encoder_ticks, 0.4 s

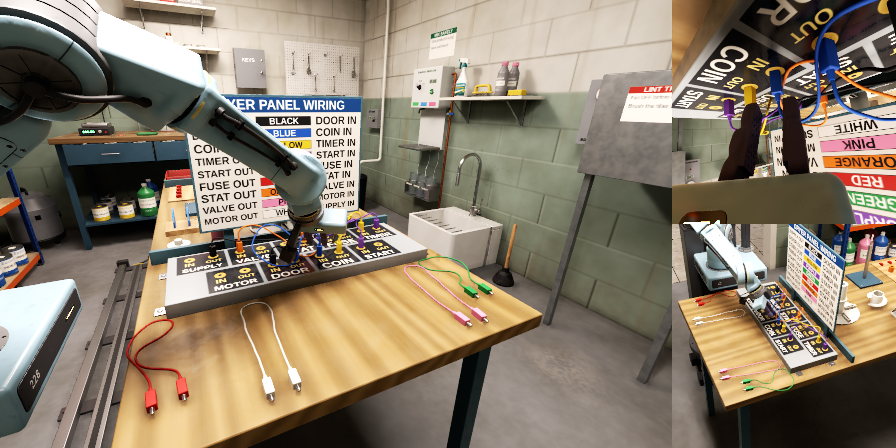R joints 38 53 50 94 -24 35 -63, 664 19 86, 29 47 -83, -85 53 0, 21. Torso joints 446. Base. Camera 445 -574 358, 40 85 -35, 91 -42 1
2480,2649,2620,3119,1778,2447,1336,21,446,0,0,2048

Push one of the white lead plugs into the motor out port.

2400,2539,2530,3056,1688,2688,1319,21,446,0,0,2048
